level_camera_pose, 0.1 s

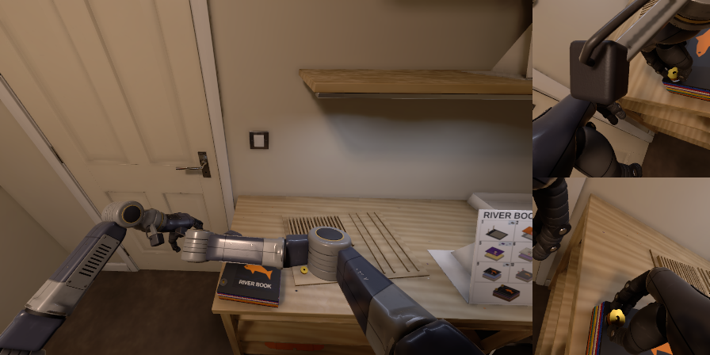R -122 593 382, 0 100 0, 44 -1 90, 18, tips 14 29 125, 24 60 126, 6 62 125, -10 43 56, -22 42 51. L -265 549 404, 0 100 0, -68 0 -74, 63, tips 15 -8 124, 23 -86 125, 6 -86 125, -10 -40 66, -21 -39 59. Base. Camera 666, 0 57 82, 100 0 0
R469648346500600500544499590018t500500500i500500500m500500500r500500500l500500500 L434637351500600500432500426063t500500500i500500500m500500500r500500500l500500500 B500500500

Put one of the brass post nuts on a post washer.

R469648345500600500544500590023t500496500i500504500m500504500l501500500
